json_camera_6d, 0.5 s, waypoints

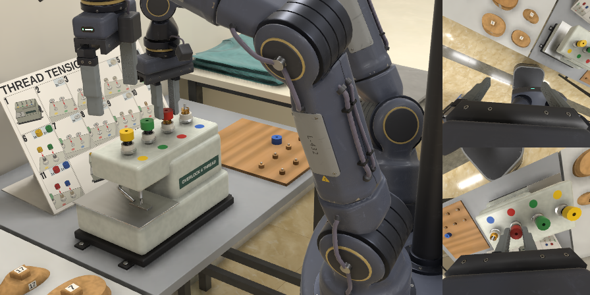R -109 -74 1473, 3 90 43, -79 29 -54, 25. L -154 -81 1051, 3 90 43, 28 -42 86, 110. Base. Camera 808, -3 -90 -43
{"right": {"position": [-0.109, -0.074, 1.473], "rotation": [0.610, 0.327, -0.722, -0.792, 0.286, -0.539], "gripper": 0.025}, "left": {"position": [-0.154, -0.081, 1.051], "rotation": [-0.959, -0.093, 0.268, 0.282, -0.425, 0.860], "gripper": 0.110}, "base": [0.000, 0.000, 0.000]}

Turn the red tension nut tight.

{"right": {"position": [-0.109, -0.074, 1.473], "rotation": [-0.438, 0.402, -0.804, -0.898, -0.165, 0.407], "gripper": 0.015}, "left": {"position": [-0.154, -0.081, 1.051], "rotation": [-0.959, -0.094, 0.268, 0.282, -0.425, 0.860], "gripper": 0.110}, "base": [0.000, 0.000, 0.000]}
